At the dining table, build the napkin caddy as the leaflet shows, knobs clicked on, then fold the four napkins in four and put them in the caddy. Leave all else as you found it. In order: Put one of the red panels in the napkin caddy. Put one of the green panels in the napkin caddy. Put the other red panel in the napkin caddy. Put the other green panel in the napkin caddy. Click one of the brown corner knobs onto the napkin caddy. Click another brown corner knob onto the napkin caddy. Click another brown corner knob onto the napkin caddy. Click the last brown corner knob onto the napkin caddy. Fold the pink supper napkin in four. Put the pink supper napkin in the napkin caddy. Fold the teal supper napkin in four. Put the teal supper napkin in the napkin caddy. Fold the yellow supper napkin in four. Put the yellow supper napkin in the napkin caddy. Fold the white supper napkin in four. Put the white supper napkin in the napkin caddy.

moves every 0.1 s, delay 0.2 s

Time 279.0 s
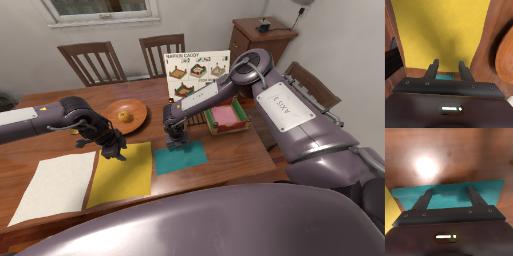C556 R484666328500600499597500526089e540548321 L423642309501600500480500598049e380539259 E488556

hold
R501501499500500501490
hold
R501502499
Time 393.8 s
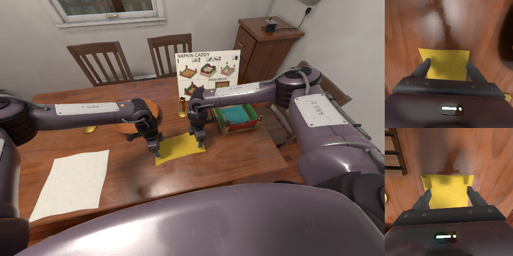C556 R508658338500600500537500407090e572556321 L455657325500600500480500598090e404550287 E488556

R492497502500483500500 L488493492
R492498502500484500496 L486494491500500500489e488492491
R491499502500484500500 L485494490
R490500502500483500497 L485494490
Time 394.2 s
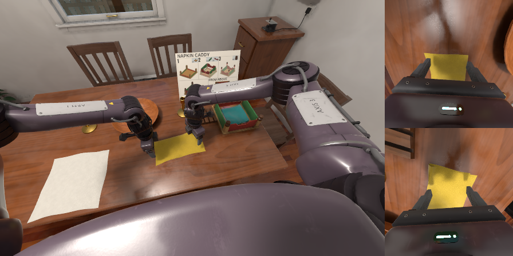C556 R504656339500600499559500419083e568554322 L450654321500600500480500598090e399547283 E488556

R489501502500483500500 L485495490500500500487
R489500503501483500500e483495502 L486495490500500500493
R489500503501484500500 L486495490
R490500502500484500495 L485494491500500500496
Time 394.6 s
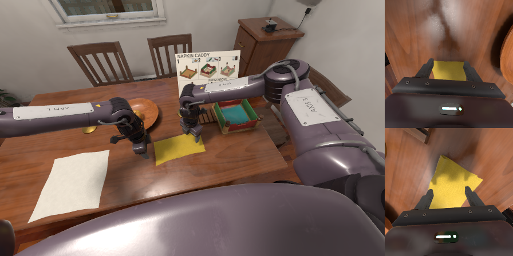C556 R499657341500600500578499437080e562552323 L443651317500600500480500598072e393545277 E488556

R490500502500483500500 L485494491
R490500503500483501500 L485495490500500500497
R489500503500484501500 L486495490
R490500502500484500495 L486495490500500501496
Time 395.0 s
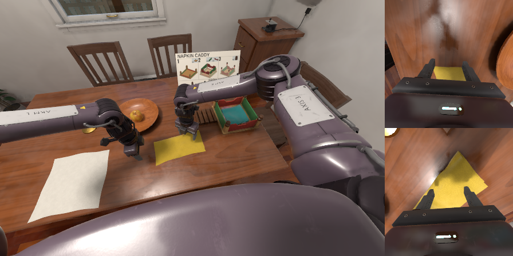C556 R494657343500600500591500459075e556551323 L436649314500600500480500598065e387544271 E488556

R490500502500483500500 L485494490
R490500502500483500500 L485494491500500500497
R490500503501484500500 L486495490e492497486
R490500503500484500495 L486495490500500500496e493495487
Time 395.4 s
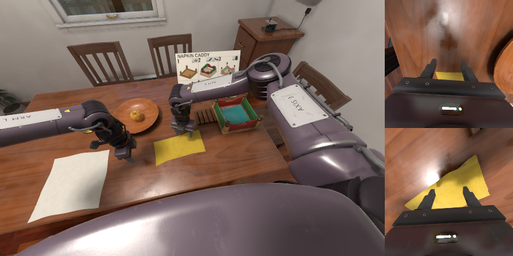C556 R489657344500600499599500484070e550550323 L429647310500600500480500598058e383543264 E488556

R490500503500483500500 L486494490
R490500503500483501500 L486494491500499500497
R491501502500484501500 L487495491
R492500502500486500500 L488495492
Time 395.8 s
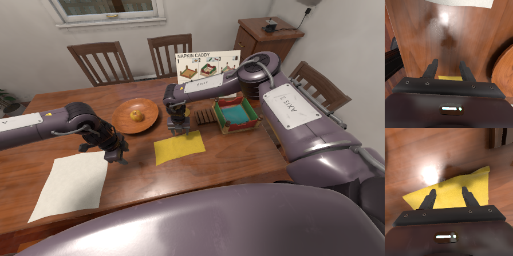C556 R485657346500600500599500510065e544549322 L423645306500600500480500598051e379541257 E488556

R494500501500490500500 L492496493
R496500500500494500497 L495497496
R499499500501497500500 L498498498
hold
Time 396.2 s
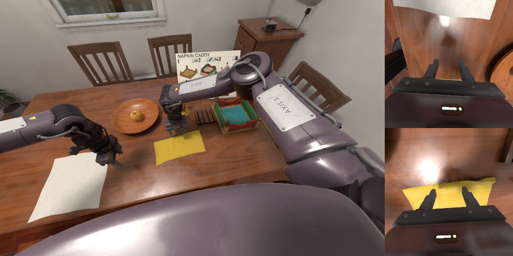C556 R481658347501600499597500526065e540549321 L419643303500600500479500598051e377541252 E488556

R502499499500500501500
hold
R501499499500500500500
hold
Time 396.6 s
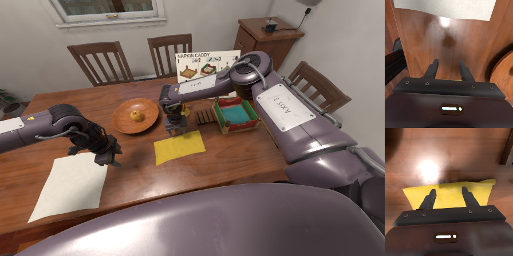C556 R481658347500600500596500527065e540549321 L418643303500600500479500598051e377541251 E488556

hold
hold
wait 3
R502500499 L502499499
hold
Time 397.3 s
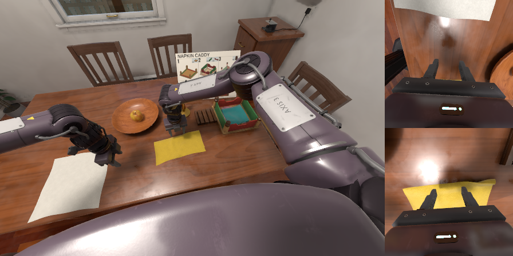C556 R481658347500600500596500527062e540549321 L418643303500600500479500598051e377541251 E488556

hold
R502499499
hold
hold
R501501499
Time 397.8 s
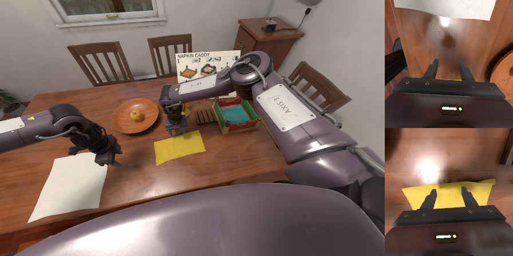C556 R482658347500600500596500527062e540549321 L419643303500600500479500598051e377541251 E488556

R500504499
R499508499500499500500
R499511499
R499512499500499500500
R500512499500499501500
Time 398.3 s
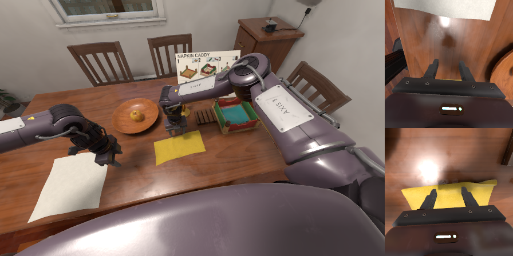C556 R481661347500600500596500528062e539551321 L419643303500600500479500598051e377541251 E488556

R500509499500499501500
R501505500
hold
hold
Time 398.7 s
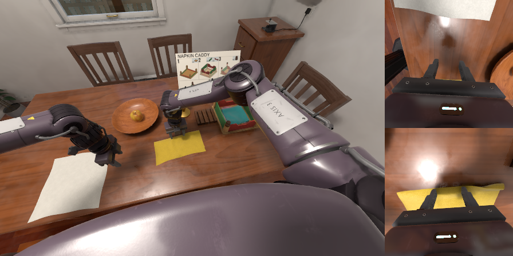C556 R480665347500600499596500529062e538554320 L419643303500600500479500598051e377541251 E488556

hold
R500500499
R501501499
R501502499
R501502499
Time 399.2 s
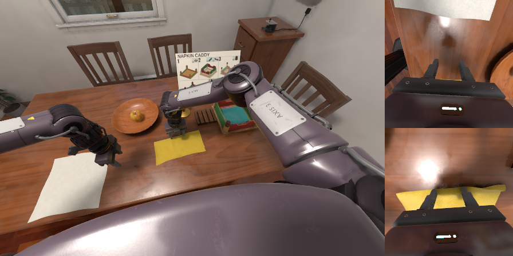C556 R480666347500600500596500529062e537555320 L419643303500600500479500598051e377541251 E488556

hold
R501501499
R501501499
R501502499
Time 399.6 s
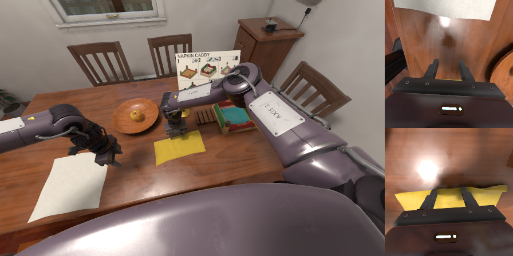C556 R480667347500600500596500529062e537555320 L419643303500600500479500598051e377541251 E488556

R501502499
hold
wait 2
R501502499500500500492
hold
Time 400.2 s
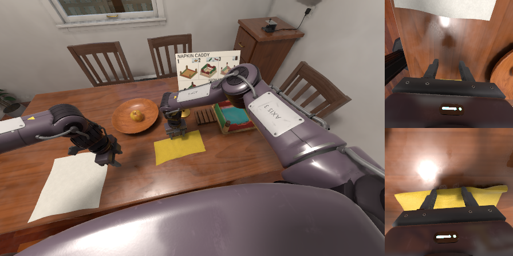C556 R480667347500600500596500529062e537556320 L419643303500600500479500598051e377541252 E488556

L501499500
hold
R502502499
hold
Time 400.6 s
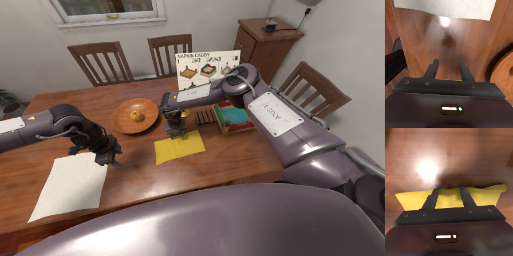C556 R480667347500600499596500529054e536556320 L419643303500600500479500598051e377541252 E488556

R502502499500500500492
hold
hold
hold
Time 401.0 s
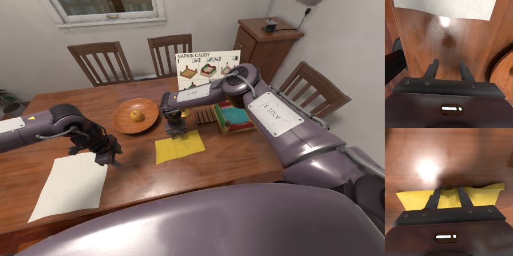C556 R480667347500600499596500529046e536556320 L419643303500600500479500598051e377541252 E488556

R502502499500500500490
R502502499500500500490
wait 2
R502502499500500500493
hold
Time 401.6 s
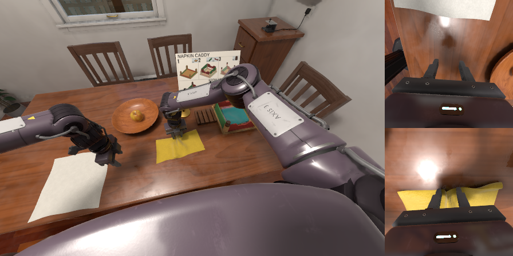C556 R480667347500600499596500529037e536556320 L419643303500600500479500598051e377541252 E488556

hold
hold
R502502499501500501492
hold
R502502499500500500500
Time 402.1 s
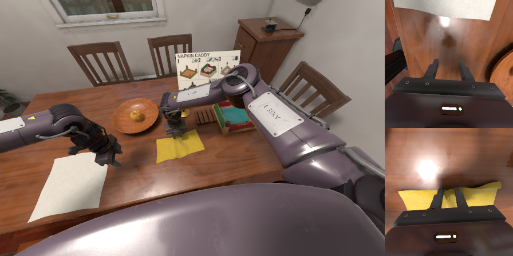C556 R480667347500600500596500530024e537555320 L419643303500600500479500598051e377541252 E488556

hold
R502502499500500500490
R502502499500500500490
R501502499500500500493
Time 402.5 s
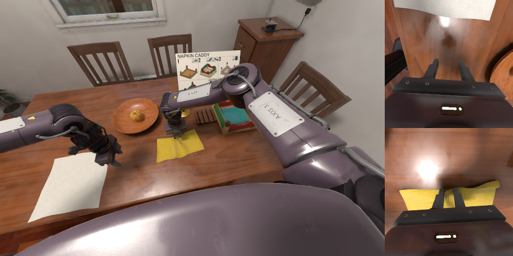C556 R480667347500600500596500530016e537555320 L419643303500600500479500598051e377541252 E488556

R501502499500500500493
R501502499500500500493
hold
hold
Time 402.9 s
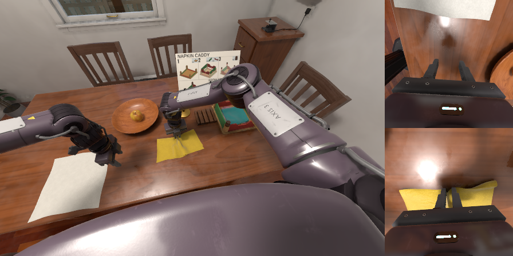C556 R480667347500600500595500530014e536555320 L419643303500600500479500598051e377541252 E488556

hold
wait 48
R502496499
R502493499500500500538
hold
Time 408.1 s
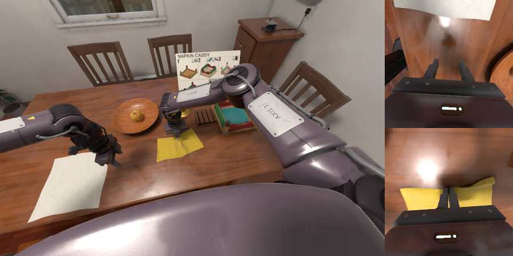C556 R480667347500600500595500530004e537555320 L419643303500600500479500598051e377541252 E488556

hold
R501498499
hold
hold
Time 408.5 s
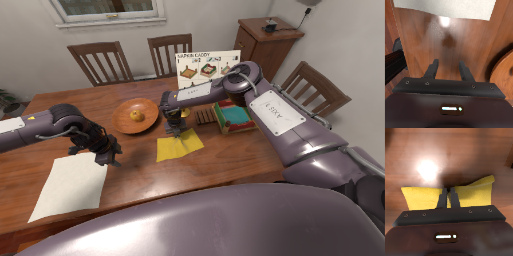C556 R480666347500600500595500530022e537554320 L419643303500600500479500598051e377541252 E488556

hold
R502500497
R503500495500501501500
R503499492
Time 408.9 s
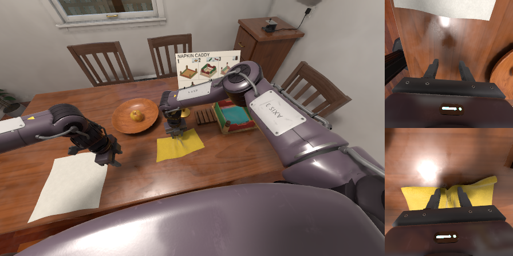C556 R480665347500600500595500530043e537554320 L419643303500600500479500598051e377541252 E488556

R504499489500501500500
R505499488500502500500
R505499487
R505499487500501500500
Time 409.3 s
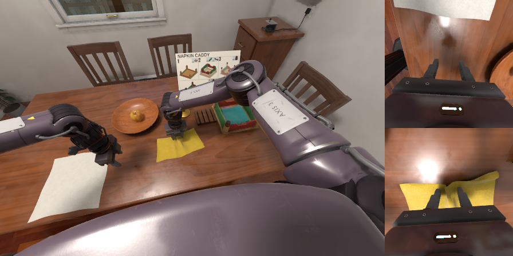C556 R481665343500600500596500528043e540554321 L419643303500600500479500598051e377541252 E488556

R505499487500501500500
R504500487500502500500
R504500488
R504500491500501500500
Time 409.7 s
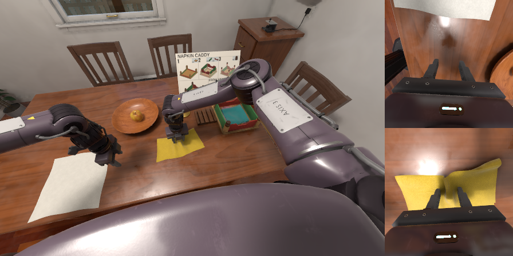C556 R483665337500600500597500526043e543553322 L419643303500600500479500598051e377541252 E488556

R502499495
R501501497
R501502498
hold
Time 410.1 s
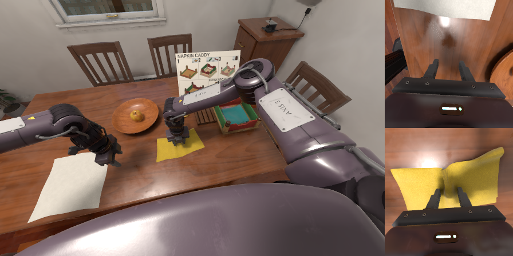C556 R484665335500600500597500525043e544554322 L419643303500600500479500598051e377541252 E488556

hold
hold
R501500499
R501501500
hold
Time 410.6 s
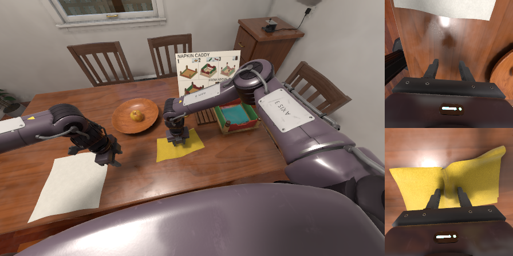C556 R484666334500600500597500525043e544554322 L419643303500600500479500598051e377541252 E488556

R501501499
hold
R501501499
hold
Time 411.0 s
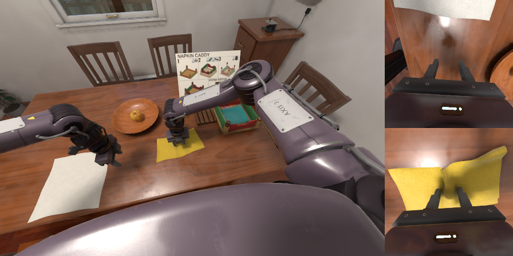C556 R484667334500600500597500525043e544554322 L419643303500600500479500598051e377541252 E488556

hold
R502501499
hold
R502501499500500500490
R501501499500500500490
R501501499500500500490
hold
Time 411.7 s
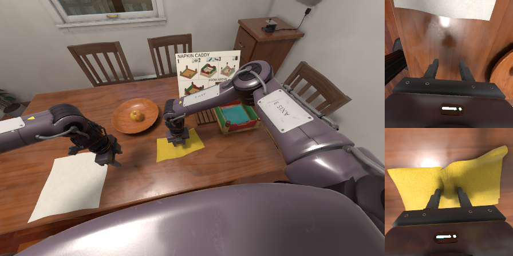C556 R484667335500600500597500525042e544555322 L419643303500600500479500598051e377541252 E488556

hold
hold
R502501499500500500493
hold
hold
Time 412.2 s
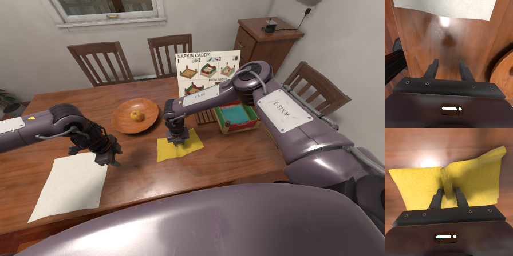C556 R484667334500600500597500525027e544555322 L419643303500600500479500598051e377541252 E488556

hold
R502501499500500500492
hold
hold
hold
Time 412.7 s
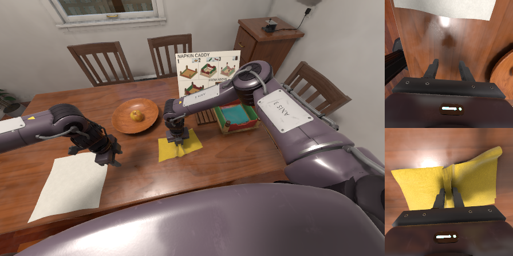C556 R484667334500600500597500525018e544555322 L419643303500600500479500598051e377541252 E488556

R501501499500500500491
R501501499500500500491
R501501499500500500493
R502501499500500500493
R502501499500500500493
hold
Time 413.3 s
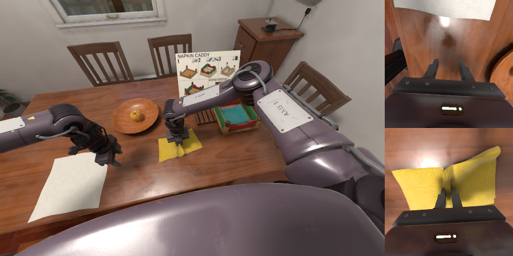C556 R484667334500600500597500525014e544555322 L419643303500600500479500598051e377541252 E488556

R501501499500500500494
R501501499500500500494
R502501499500500500494
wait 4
R501499499
R501498499
R501496499
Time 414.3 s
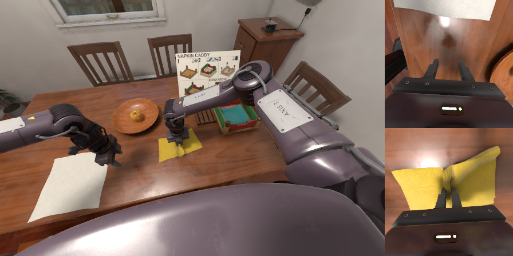C556 R484667334500600500597500525012e544555322 L419643303500600500479500598051e377541252 E488556

R501495499
hold
hold
hold
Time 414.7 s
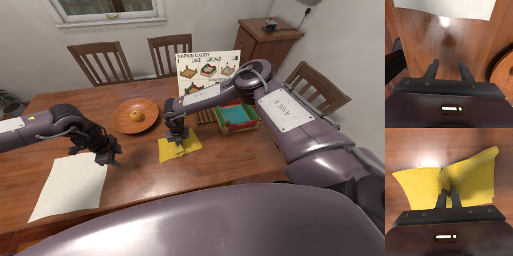C556 R484666334500600500597500525012e544554322 L419643303500600500479500598051e377541252 E488556

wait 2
R501498500
R501496500
R501494499
R501492499
R501491500
R501490499
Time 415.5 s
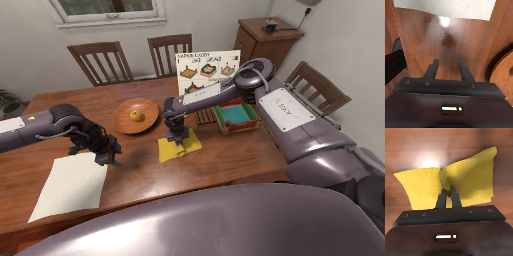C556 R484664334500600500597500525012e545552322 L419643303500600500479500598051e377541252 E488556

R502490499
R502491499
R501491499
R501492499
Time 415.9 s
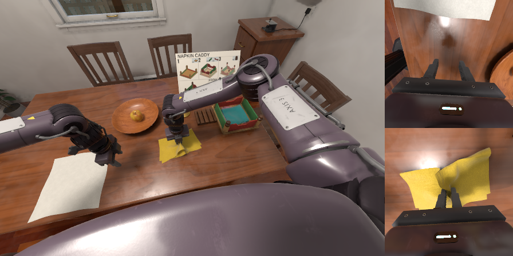C556 R484660334500600500597500525012e546550322 L419643303500600500479500598051e377541252 E488556

R501494499
R501496499
hold
hold
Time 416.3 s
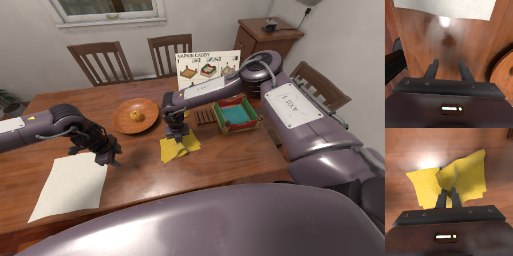C556 R484657334500600500597500525012e546549322 L419643303500600500479500598051e377541252 E488556

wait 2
R501500499
R501502499
R501506500
R501509499
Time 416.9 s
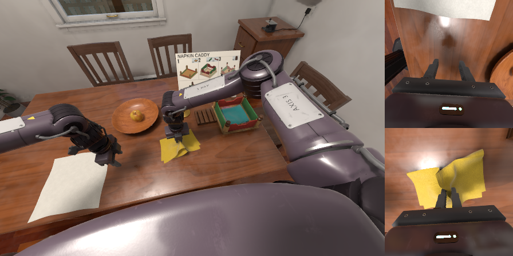C556 R484658334500600500597500525012e546549322 L419643303500600500479500598051e377541252 E488556

R501510499
R501510499
R501510500
R501510499
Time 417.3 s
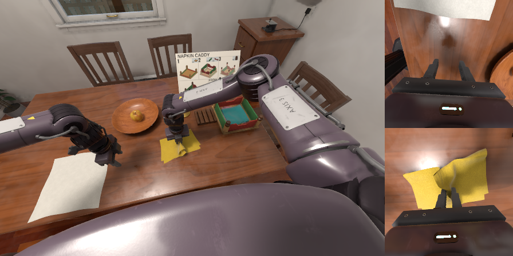C556 R484662334500600500597500525012e545552322 L419643303500600500479500598051e377541252 E488556

R501507499
R501503500500500500532
R501501499
hold
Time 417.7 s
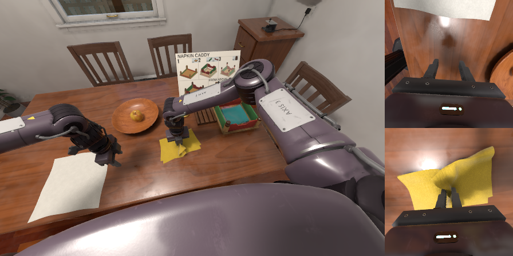C556 R484665335500600500597500525012e544554322 L419643303500600500479500598051e377541252 E488556

R501500499
hold
hold
hold
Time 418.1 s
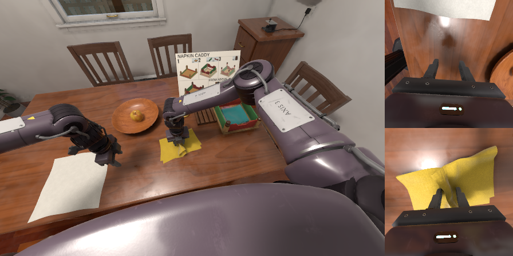C556 R484666334500600500597500525044e544554322 L419643303500600500479500598051e377541252 E488556

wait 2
R502501498
R502502497
hold
R501500498
R501499499500500501460
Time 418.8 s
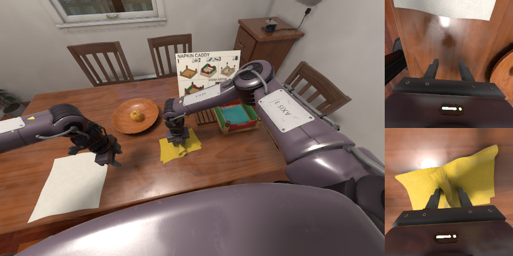C556 R484666334500600500597500525044e544555322 L419643303500600500479500598051e377541252 E488556

R501499499500500501460
R501499499500500500460
hold
R501499500500500500468
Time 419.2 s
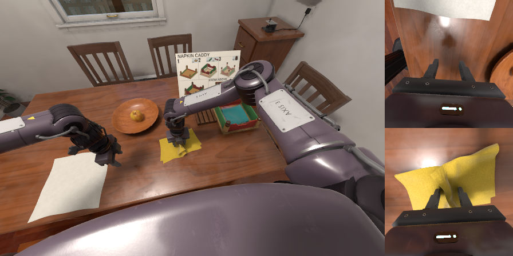C556 R484666334500600500597501525039e545555322 L419643303500600500479500598051e377541252 E488556

hold
hold
R501500499
hold
